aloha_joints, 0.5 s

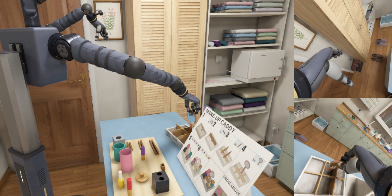R joints 15 76 -35 72 45 -42 63, 468 -690 170, 2 -3 -100, 64 -77 4, 2, tips 9 38 124, 20 53 125, 2 57 125, -10 43 56, -22 42 51. L joints 103 20 -71 87 67 -98 61, 590 43 577, 0 0 -100, -100 0 0, 96, tips 15 12 123, 21 -106 124, 4 -106 125, -13 -107 122, -28 -104 102. Torso joints 916. Base. Camera -603 -1008 632, 82 47 -32, 49 -87 -3
[1.797, 0.342, -1.239, 1.510, 1.162, -1.717, 1.072, 1.00, 0.015, 0.012, 0.123, 0.021, -0.106, 0.124, 0.004, -0.106, 0.125, -0.013, -0.107, 0.122, -0.028, -0.104, 0.102, 0.263, 1.324, -0.615, 1.252, 0.787, -0.729, 1.092, 0.02, 0.009, 0.038, 0.124, 0.020, 0.053, 0.125, 0.002, 0.057, 0.125, -0.010, 0.043, 0.056, -0.022, 0.042, 0.051, 0.916, 0.000, 0.000, 0.000]

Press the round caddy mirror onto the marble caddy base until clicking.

[1.796, 0.343, -1.239, 1.512, 1.162, -1.716, 1.073, 1.00, 0.015, 0.012, 0.123, 0.021, -0.106, 0.124, 0.004, -0.106, 0.125, -0.013, -0.107, 0.122, -0.028, -0.104, 0.102, 0.280, 1.266, -0.624, 1.180, 0.773, -0.705, 1.057, 0.00, 0.019, 0.073, 0.106, 0.019, 0.035, 0.117, 0.005, 0.040, 0.116, -0.010, 0.043, 0.056, -0.022, 0.042, 0.050, 0.915, 0.000, 0.000, 0.000]
